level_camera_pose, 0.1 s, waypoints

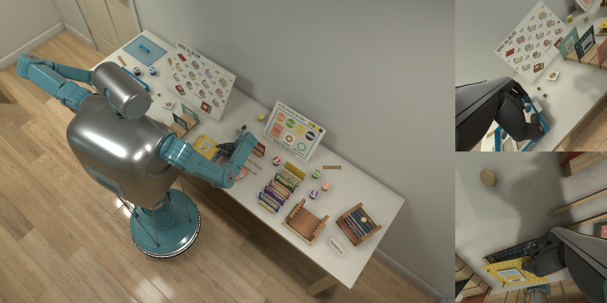R -34 1595 913, -93 25 26, 20 96 -19, 0, tips 16 39 125, 26 48 125, 3 52 125. L -546 1465 1170, 0 100 0, -74 0 -68, 16, tips 17 -25 107, 17 -69 108, 6 -44 74. Base. Camera 2438, 1 87 49, 100 -1 0
R491899478407525526520596481000t500500500i500500500m500500500 L364866543500600500426500432016t500500500i500500500m500500500 B500500500

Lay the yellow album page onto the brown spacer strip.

R491899478408528526523595478000t503522491i493486494m501493497 Li500501500
